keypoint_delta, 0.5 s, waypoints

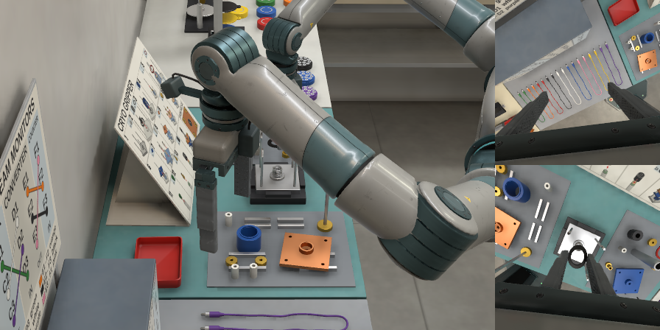R 84 1053 1594, 1 100 -1, -28 1 96, 40. L -23 767 955, 0 100 0, 34 0 94, 128. Base. Camera 1979, 1 58 82, 100 -1 0

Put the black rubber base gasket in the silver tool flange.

R500583502498501505501500497 L500500500 B500500500
